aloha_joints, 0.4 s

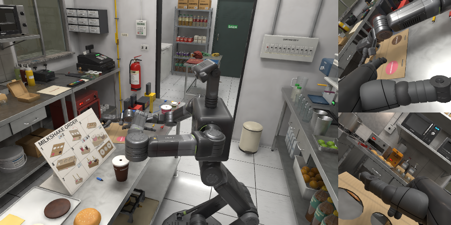R joints 39 36 -26 76 18 -30 26, 695 -346 917, 59 -1 -81, 81 -1 59, 0, tips 99 52 83, 20 41 116, 5 45 116, -10 39 69, -20 38 63. L joints 95 17 -93 105 70 -54 35, 412 -108 989, 3 -2 -100, -49 87 -3, 96, tips 116 7 57, 26 -141 100, 4 -153 102, -17 -145 97, -38 -124 84. Torso joints 304. Base. Camera 221 1055 1709, 0 -91 -42, -100 -1 4
[1.650, 0.290, -1.630, 1.838, 1.216, -0.934, 0.617, 1.00, 0.116, 0.007, 0.057, 0.026, -0.141, 0.100, 0.004, -0.153, 0.102, -0.017, -0.145, 0.097, -0.038, -0.124, 0.084, 0.679, 0.620, -0.455, 1.326, 0.317, -0.518, 0.462, 0.00, 0.099, 0.052, 0.083, 0.020, 0.041, 0.116, 0.005, 0.045, 0.116, -0.010, 0.039, 0.069, -0.020, 0.038, 0.063, 0.304, 0.000, 0.000, 0.000]

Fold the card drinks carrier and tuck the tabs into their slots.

[1.622, 0.307, -1.633, 1.811, 1.247, -0.884, 0.511, 1.00, 0.115, 0.008, 0.057, 0.026, -0.141, 0.100, 0.004, -0.153, 0.102, -0.017, -0.145, 0.097, -0.038, -0.124, 0.084, 0.621, 0.600, -0.432, 1.318, 0.271, -0.471, 0.475, 0.00, 0.099, 0.052, 0.083, 0.020, 0.041, 0.116, 0.005, 0.045, 0.116, -0.010, 0.039, 0.069, -0.021, 0.038, 0.063, 0.304, 0.000, 0.000, 0.000]
